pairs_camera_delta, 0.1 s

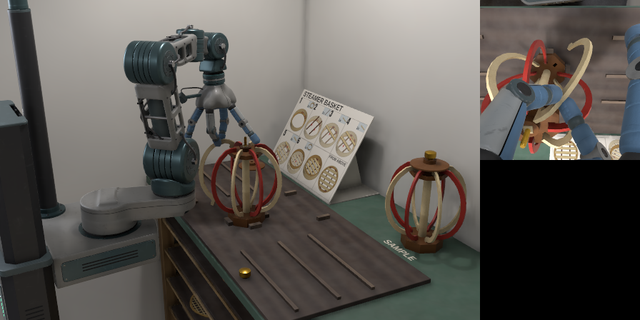R -58 -57 1607, 7 94 32, 36 -32 88, 2, tips 0 -10 157, 99 0 155, 0 11 157, -109 0 150. Base. Camera 753, -2 -94 -35

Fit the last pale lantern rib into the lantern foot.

position x=+1 y=-1 z=+2 rotation rx=-0.5 ry=+0.8 rz=-2.0 grip=-2 thumb thumb_x=+0 thumb_y=+3 thumb_z=-1 index index_x=+7 index_y=+0 index_z=-4 middle middle_x=+0 middle_y=-6 middle_z=-3 ring ring_x=-5 ring_y=+0 ring_z=-3 | base forward=+0 left=+0 turn_left=+0.0
